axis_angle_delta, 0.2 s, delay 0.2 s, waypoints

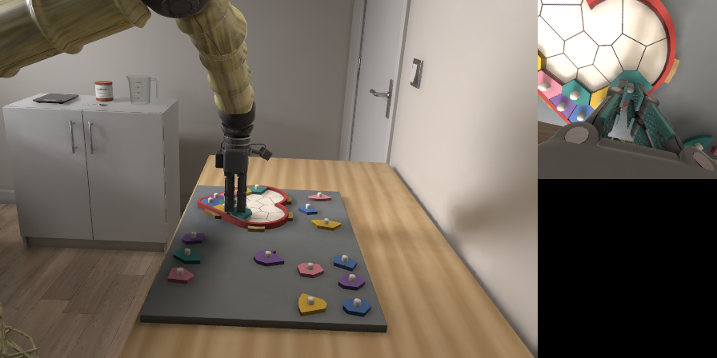R 699 -247 860, 0 0 -100, -54 -84 0, 12. Base. Camera 163 -1203 1310, 52 79 -33, 84 -54 4

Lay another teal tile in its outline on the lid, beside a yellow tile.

position: -0.3 0.2 -0.8; rotation: 0.99 -0.08 -0.09 0.5; gripper: 0.0
base: 0.0 0.0 0.0
